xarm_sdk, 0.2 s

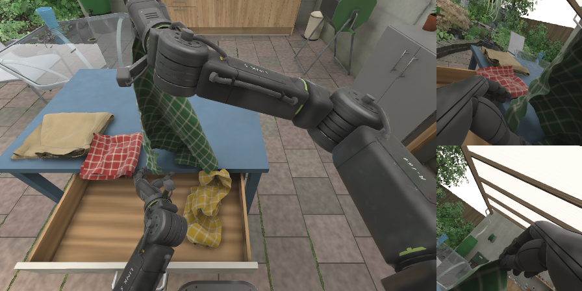R 559 159 1213, 73 39 -56, 49 27 83, 0, tips 12 39 105, 18 44 106, 4 38 105, -10 39 103, -23 40 92. L 434 182 875, 89 -14 -42, -16 -99 0, 71, tips 12 3 105, 18 -81 106, 4 -82 105, -10 -82 102, -23 -79 90. Base. Head 0 50. Camera 130 1 1363, 64 0 -77, 0 -100 0
right.set_servo_cartesian([558.9, 159.2, 1212.7, 123.8, 0.1, 118.3])
right.set_gripper_position(0)
right.move_thumb(12.4, 38.5, 104.8)
right.move_index(18.1, 43.6, 105.9)
right.move_middle(3.7, 37.9, 105.1)
right.move_ring(-10.5, 38.6, 102.6)
right.move_little(-22.9, 40.1, 92.0)
left.set_servo_cartesian([434.5, 181.6, 875.0, -179.6, -64.9, -9.3])
left.set_gripper_position(752)
left.move_thumb(12.4, 2.6, 104.8)
left.move_index(17.8, -81.0, 105.7)
left.move_middle(3.5, -81.6, 105.5)
left.move_ring(-10.3, -81.6, 102.3)
left.move_little(-22.9, -79.3, 90.0)
base.move(0.0, 0.0, 0.0)
head.move(0.0, 49.9)

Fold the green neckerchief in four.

right.set_servo_cartesian([558.7, 159.3, 1213.1, 123.8, 0.1, 118.4])
right.move_thumb(14.6, 55.1, 97.7)
right.move_index(16.5, 31.6, 101.0)
right.move_middle(4.1, 34.2, 103.5)
right.move_little(-22.8, 40.1, 92.0)
left.set_servo_cartesian([451.6, 181.4, 874.9, -179.7, -64.9, -9.2])
left.move_thumb(12.5, 2.0, 104.7)
left.move_index(17.8, -80.3, 105.6)
left.move_middle(3.6, -81.8, 105.5)
left.move_ring(-10.5, -81.3, 102.2)
left.move_little(-23.4, -81.6, 89.2)
head.move(-0.2, 49.9)
